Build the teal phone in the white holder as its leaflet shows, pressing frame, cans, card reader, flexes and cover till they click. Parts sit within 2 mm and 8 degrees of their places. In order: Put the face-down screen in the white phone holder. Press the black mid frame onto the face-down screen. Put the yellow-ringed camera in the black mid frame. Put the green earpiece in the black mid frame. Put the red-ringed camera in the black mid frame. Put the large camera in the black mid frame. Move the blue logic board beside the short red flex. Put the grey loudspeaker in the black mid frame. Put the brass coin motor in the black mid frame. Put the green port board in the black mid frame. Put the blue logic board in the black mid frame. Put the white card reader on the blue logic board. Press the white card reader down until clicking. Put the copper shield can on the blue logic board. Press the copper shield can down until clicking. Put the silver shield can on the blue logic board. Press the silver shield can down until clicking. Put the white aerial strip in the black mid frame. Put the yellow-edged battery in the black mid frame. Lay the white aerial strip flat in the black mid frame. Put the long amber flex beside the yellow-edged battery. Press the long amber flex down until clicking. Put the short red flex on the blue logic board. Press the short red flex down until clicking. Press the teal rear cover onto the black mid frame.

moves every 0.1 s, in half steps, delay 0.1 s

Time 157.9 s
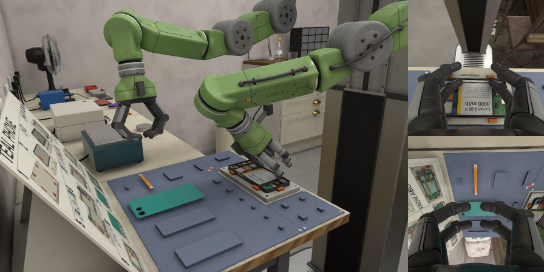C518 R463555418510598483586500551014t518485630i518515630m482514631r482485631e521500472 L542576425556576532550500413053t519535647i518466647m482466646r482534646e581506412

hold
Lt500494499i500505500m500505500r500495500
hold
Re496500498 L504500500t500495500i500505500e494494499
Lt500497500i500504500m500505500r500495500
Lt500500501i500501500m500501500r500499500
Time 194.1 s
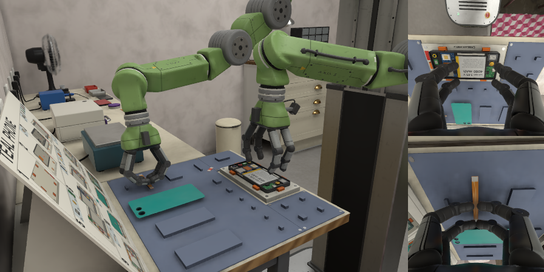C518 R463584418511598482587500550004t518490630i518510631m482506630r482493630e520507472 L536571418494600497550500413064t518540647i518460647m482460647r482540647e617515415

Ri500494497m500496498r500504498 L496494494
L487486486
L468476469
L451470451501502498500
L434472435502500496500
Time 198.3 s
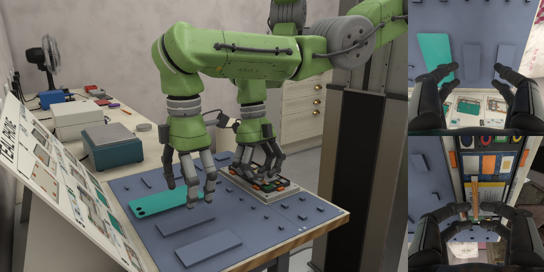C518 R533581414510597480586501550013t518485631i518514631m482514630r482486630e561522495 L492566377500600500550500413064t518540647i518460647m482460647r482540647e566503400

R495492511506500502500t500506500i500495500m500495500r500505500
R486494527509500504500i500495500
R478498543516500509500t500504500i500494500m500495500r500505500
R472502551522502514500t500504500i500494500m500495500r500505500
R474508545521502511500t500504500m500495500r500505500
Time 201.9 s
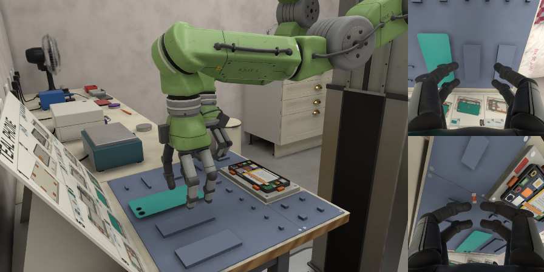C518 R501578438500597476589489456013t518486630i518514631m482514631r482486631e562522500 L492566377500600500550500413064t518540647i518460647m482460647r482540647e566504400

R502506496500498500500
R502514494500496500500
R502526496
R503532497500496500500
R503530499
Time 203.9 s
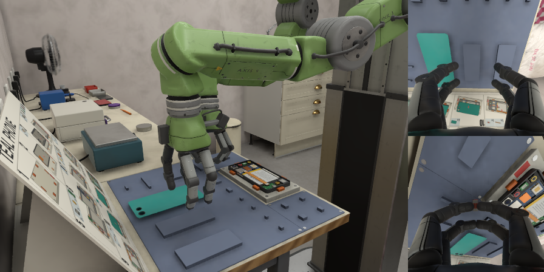C518 R504579436503597477594490469004t518490630i518509631m482506629r482494629e562522500 L492567377500600500550500413064t518540647i518460647m482460647r482540647e566504400

R585482469500430500500
R588490466501426498500
R588498468501428498500
R580504471501436498500
R569510475501446498500
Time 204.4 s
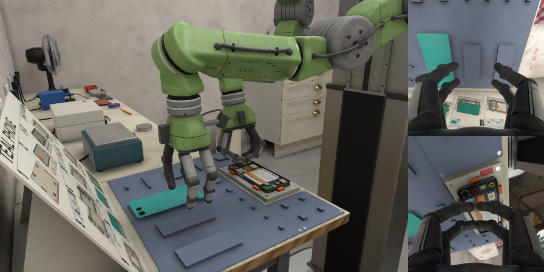C518 R526576428516597483595490529004t518490630i518509631m482506629r482494629e563520500 L492566377500600500550500413064t518540647i518460647m482460647r482540647e566504400

R545514482498464499500
R524516490498480499500
R510510496
R505504498
hold
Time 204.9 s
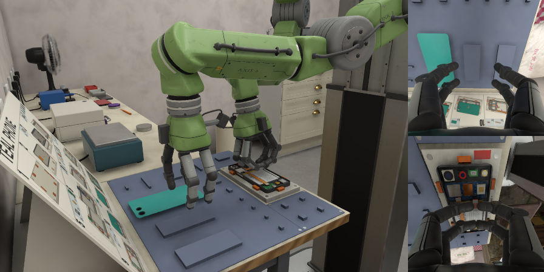C518 R534579425520597487586489550004t518490630i518509631m482506629r482494629e563521499 L492566377500600500550500413064t518540647i518460647m482460647r482540647e566504400

R502500501500500500500
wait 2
R503502499499500502500
R502502501498500506500
R504506502
R504508502498500504500t500503499i500496498m500497499r500503499
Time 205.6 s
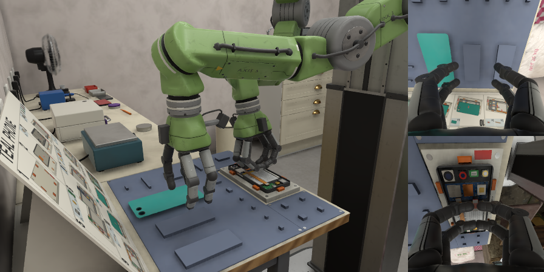C518 R534580425518597486586491550004t518490630i518509631m482506629r482494629e563521500 L492567377500600500550500413064t518540647i518460647m482460647r482540647e566504400

R503506499t500501500i500498500m500499500r500501500
Rt500499500i500501500m500501500r500499500
Rt500498500
Rt500497499i500503499m500502499r500498499
Rt500496500i500505500m500506500r500494500
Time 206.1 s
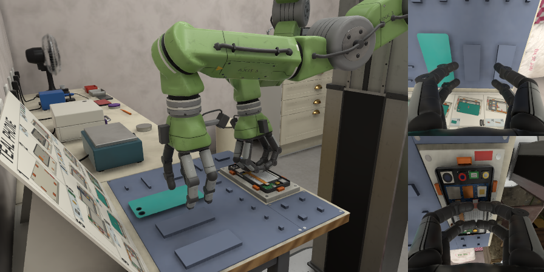C518 R534581425517598486586493551005t518489630i518510631m482507630r482493630e564521500 L492566377500600500550500413064t518540647i518460647m482460647r482540647e566504400

Ri500504500
Rt500499501m500505501r500495501
hold
hold
R503496499
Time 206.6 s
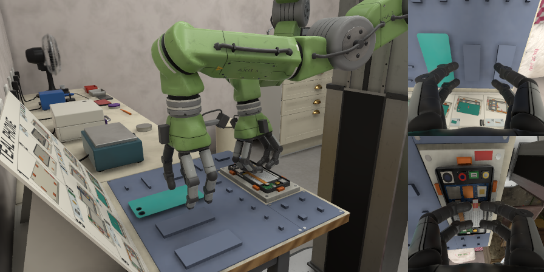C518 R534581425517598486586493551013t518486631i518514631m482514630r482486630e564521500 L492566377500600500550500413064t518540647i518460647m482460647r482540647e566504400

R502494501t500504500i500497500m500498501r500502501
R499494506503500503500t500506500i500495500m500495501r500505501
R495496513509500510500t500506500i500495500m500495500r500505500
R492498518514500517500t500504500i500495500m500494500r500506500
R491502522518500523500t500504500i500495500m500494500r500506500
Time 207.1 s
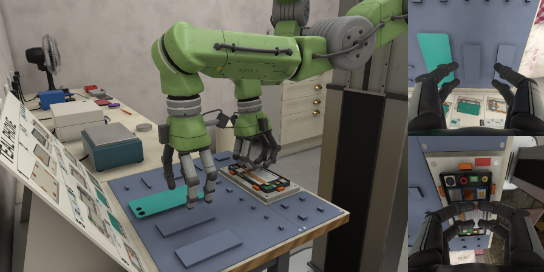C518 R533580428510599491586496550001t518492631i518509631m482509631r482491631e564521501 L492566377500600500550500413064t518540647i518460647m482460647r482540647e566504400

R491506520516500520500t500499499i500499499m500499499r500501499
R493508517512500514500t500502498i500495497m500496497r500504497
R496510509t500504497i500494496m500494496r500506496
R501510503t500504498
R503510499t500502500i500497499m500497499r500503499
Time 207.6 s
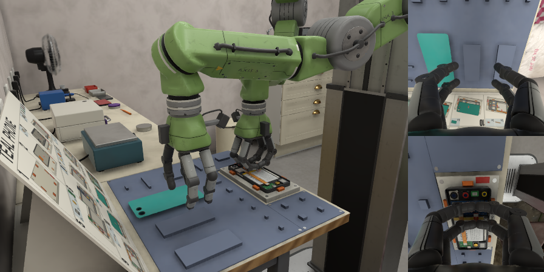C518 R530582432500600499587500550000t518494630i518506630m482506630r482494630e564520501 L492566377500600500550500413064t518540647i518460647m482460647r482540647e566504400

R503510499m500497499r500503499
R503514499
R502518501
R504522502m500497500r500502500
R504524502t500501499i500497499
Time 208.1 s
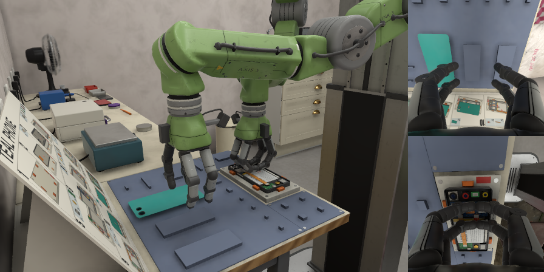C518 R530583432500600498587501550000t518494630i518506630m482507629r482494629e564521501 L492566377500600500550500413064t518540647i518460647m482460647r482540647e566503400

R504528502m500497500
R504532502t500502498i500495498m500495499r500504499
R504532502t500502499r500503500
Ri500496499m500495500
Rt500501501i500498501m500498502r500501502
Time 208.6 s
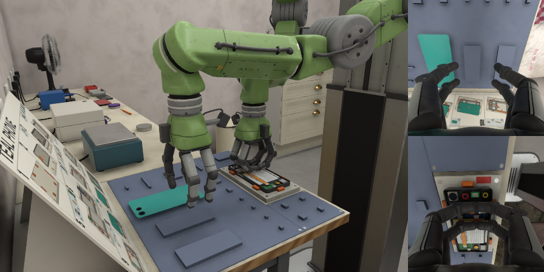C518 R530583431500600498587501550000t518494629i518506628m482507627r482494627e564521501 L492566377500600500550500413064t518540647i518460647m482460647r482540647e566503400

Rt500502500i500496500m500496501r500503501
R504528502 L498500499
R504510502t500501500i500496500 L493496510
R504484502 L483492525
R499442506t500500501i500499500m500498501r500501501 L465492552
R491402511 L452496577
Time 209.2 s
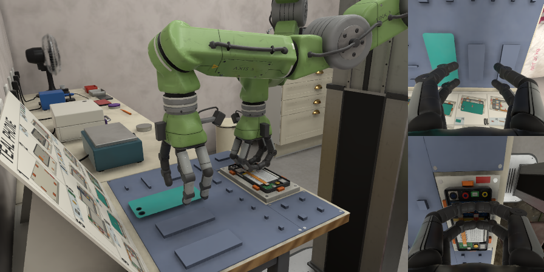C518 R530581432501600500586500550000t518494630i518506629m482506630r482494629e564521501 L489566380500600500550500413064t518540647i518460647m482460647r482540647e565503401

R474388530t500500499 L450518587
R455394550t500501499 L455542579
R432424569 L471548553
R417456578 L485538526
R416488579 L497522507
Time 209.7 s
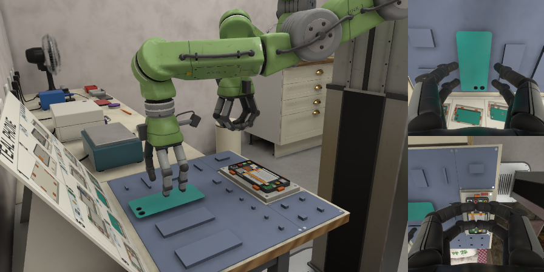C518 R518557444500600498587501550000t518493630i518507629m482506630r482493630e565513503 L478573399501600500550499413064t518540647i518460647m482460647r482540647e554500408

R426508573i500498499
R446514555
R468512534 L503498499
R487506516
R498502506
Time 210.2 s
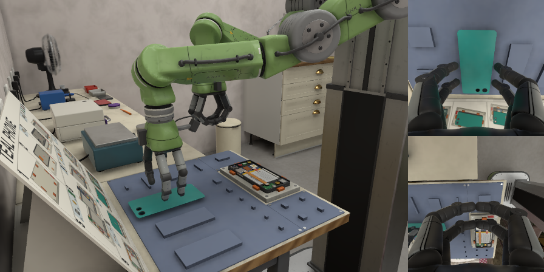C518 R503559458501600499587500550000t518493630i518507629m482506630r482493630e565512502 L477575399500600500550500413064t518540647i518460647m482460647r482540647e554500408

hold
hold
L503506499
Rt500502499i500497499 L503512499
L503520499
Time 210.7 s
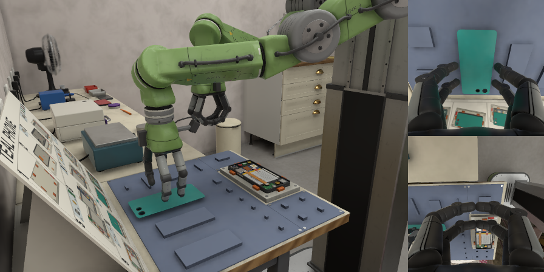C518 R503559458500600499587500550000t518493630i518507629m482506630r482493630e565512502 L477576399500600500550500413064t518540647i518460647m482460647r482540647e553500408

L505526498
L504524500
L503516499t500497500i500503500m500503500r500497500
Ri500498499 L503508499t500495500i500505500m500505500r500495500
Lt500495500
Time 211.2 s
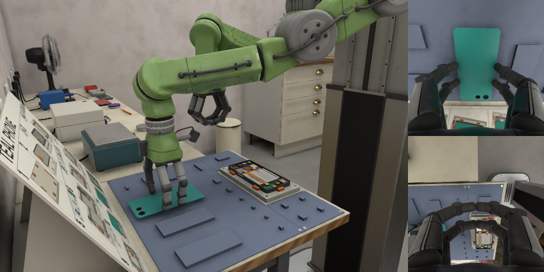C518 R503559458500600499587500550000t518493630i518506629m482506630r482493630e565512502 L477581399500600500550500413063t518539647i518460647m482460647r482540646e552500408

Lt500495500i500505500m500505500
R501500498r500502499 Lt500495500i500505500m500505500r500495500
Lt500499500i500505500m500505500r500499500
Rm500498499 Li500501500m500501500
Lt500494499i500509499m500509499r500491499
Lt500488498i500517497m500517497r500483498
L504502500t500484497i500523495m500523495r500477496
L506488501
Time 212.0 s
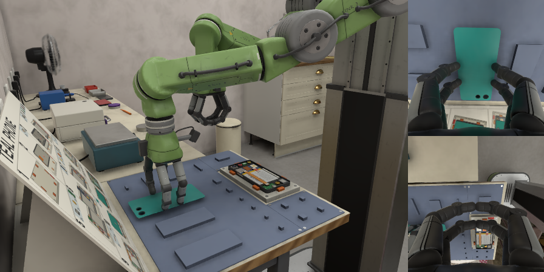C518 R503559458500600499587500550000t518493630i518506629m482506630r482493630e565512502 L477581399500600500550500413056t519535647i518463647m482463647r482538647e552500408

L514470504500506500500t500484496r500477495
L538458514500528500500
L564460527500550500500
L585470536500566500500
L592478539500572500500
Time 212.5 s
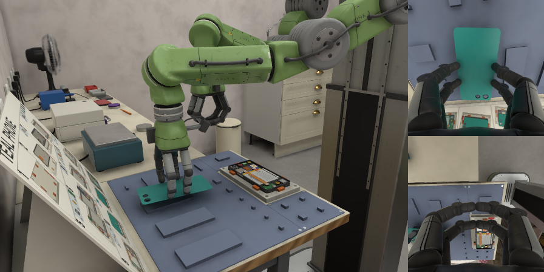C518 R503559458500600499587500550000t518493630i518506629m482506630r482493630e565512502 L484574402499600500533500406056t518535647i518463647m482463647r482538647e561505410

L594488540499574497500
L594494540499576497500
L592498539499576497500
L594500540501576498500
L594502540501576498500
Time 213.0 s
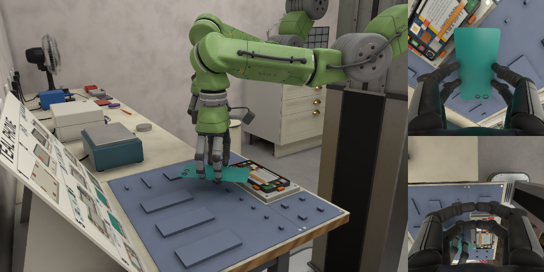C518 R503559458500600499587500550000t518493630i518506629m482506630r482493630e565512502 L507571412499600499468499405056t518535647i518463647m482463647r482538647e585512415

L592504539501576498500
Rt500501499 L585508536501568498500
L572512531501558498500
L548516520501538498500
L527518509501520498500
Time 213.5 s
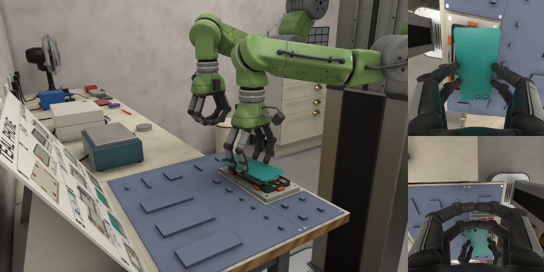C518 R503559458500600499587500550000t518493630i518506629m482506630r482493630e565512502 L529572422499600500419499442056t518535647i518463647m482463647r482538647e606513416

Rt500501500 L512512503
hold
L504500502500500500500
hold
L503500499
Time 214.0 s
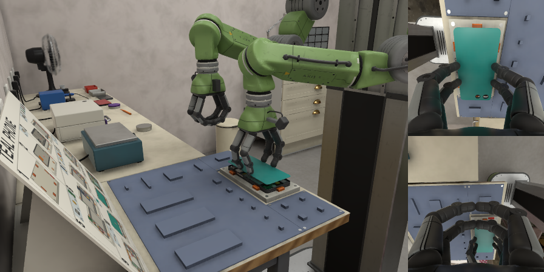C518 R503559458500600499587500550000t518493630i518506629m482506630r482493630e565512502 L532575423500600500414500449056t518535647i518463647m482463647r482538647e609514416

L503506499
L503510499
Rt500502499 L504512500502500501500
L503512499
L503512499
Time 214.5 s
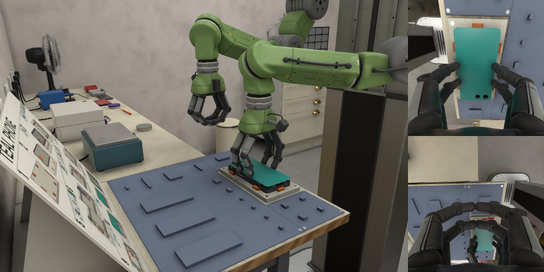C518 R503559458500600499587500550000t518493630i518506629m482506630r482493630e565512502 L532577423500600501414500449056t518535647i518463647m482463647r482538647e609514416

Rr500503499 L503510499
Rm500497499 L504510500
L504514500
L504518500
Rr500502499 L504522500
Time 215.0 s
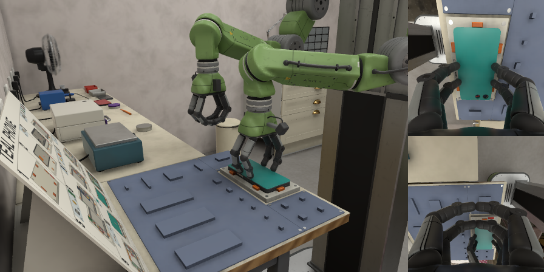C518 R503559458500600499587500550000t518493630i518506630m482506630r482494630e565512502 L532578423500600501414500449056t519535647i518463647m482463647r482538647e609515416

hold
Rm500498499
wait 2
L507514499
L507508499
L507502499
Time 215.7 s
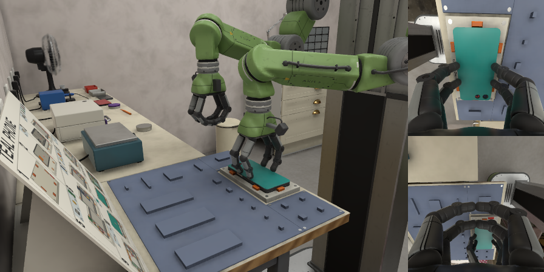C518 R503559458500600499587500550000t518493630i518506630m482506630r482494630e565512502 L532578423500600501414500449056t519535646i518463647m482463647r482538646e608515416

L507498499t500485497i500523495m500523495r500478496
Lt500490498i500517497m500517496r500484497
L504496500t500498500i500506499m500506499r500494499
Lt500505500i500498500m500498500r500501500
Lt500505500i500497500m500497500r500502500
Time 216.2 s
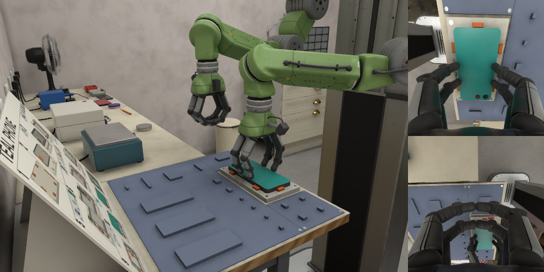C518 R503559458500600499587500550000t518493630i518506630m482506630r482494630e565512502 L532578423500600501414500449056t519535647i518463647m482463647r482538647e609515416

Lt500506500i500496500m500496500r500502500
L503500499t500502500
Li500499500m500499500
Rt500501499
L503496499
L503480499
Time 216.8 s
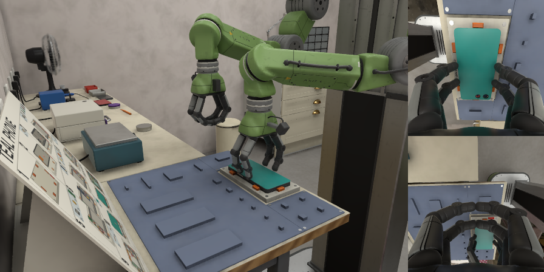C518 R503559458500600499587500550000t518493630i518506630m482506630r482494630e565512502 L532578423500600501414500449065t519540647i518460647m482460647r482540647e609515416

L503458497
L502426486
L504404471
L506402444
L508416414
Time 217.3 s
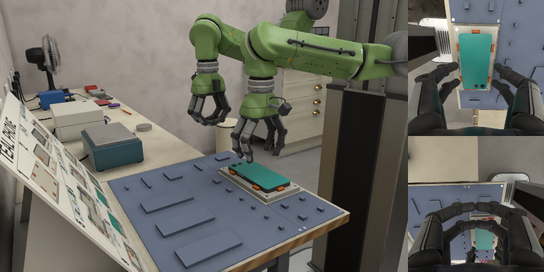C518 R503559458500600499587500550000t518493630i518506629m482506630r482494630e565512502 L532564420499600501414500449065t519540647i518460647m482460647r482540647e610510415

L511444387
L514472375498500499500
L514498380
L511512394
Rr500501499 L509516423
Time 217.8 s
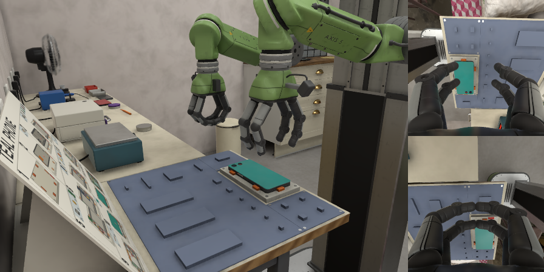C518 R503559458500600499587500550000t518493630i518506629m482506630r482494630e565512502 L535551393499600502414500449065t519540647i518460647m482460647r482540647e608504414

L508514451
L505508478
Rr500502499 L503502493
hold
hold
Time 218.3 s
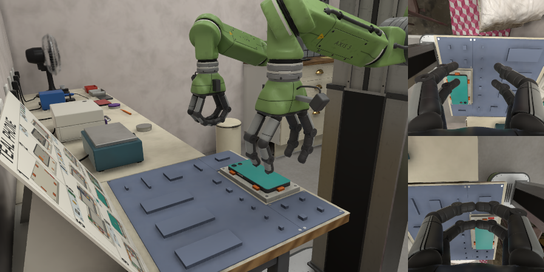C518 R503559458500600499587500550000t518493630i518506629m482506630r482493630e565512502 L535554382500600501414500449065t519540647i518460647m482460647r482540647e606504412

Rt500500499i500499500m500500499r500501499
Rt500494500i500506500m500506500r500494500
Rt500488503i500513501m500513501r500487501
Rt500487502i500514501m500514501r500486501
Rt500492501
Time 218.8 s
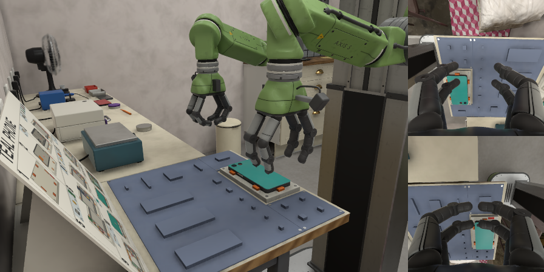C518 R503559458500600499587500550014t518485631i518514630m482514630r482485630e565512502 L535554382500600501414500449065t519540647i518460647m482460647r482540647e606505412

Rt500497499r500496500
hold
hold
Rm500499500r500501500
hold
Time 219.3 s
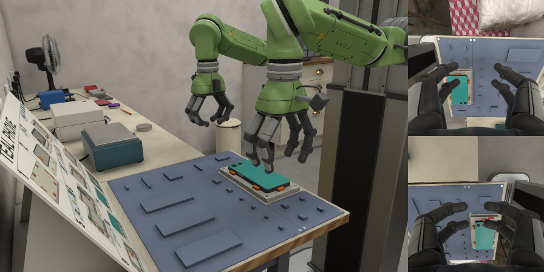C518 R503559458500600499587500550026t518479631i518521631m482521631r482479631e565512502 L535554382500600501414500449065t519540647i518460647m482460647r482540647e606505412

hold
Ri500499500
hold
hold
hold
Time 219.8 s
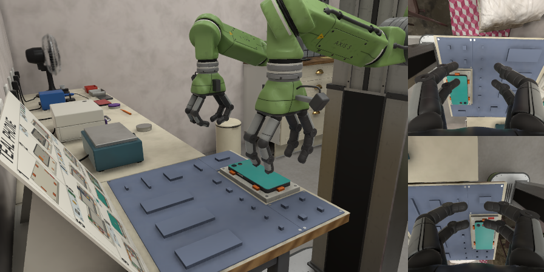C518 R503559458500600499587500550026t518479631i518521631m482521631r482480631e565512502 L535554382500600501414500449065t519540647i518460647m482460647r482540647e606505412

done
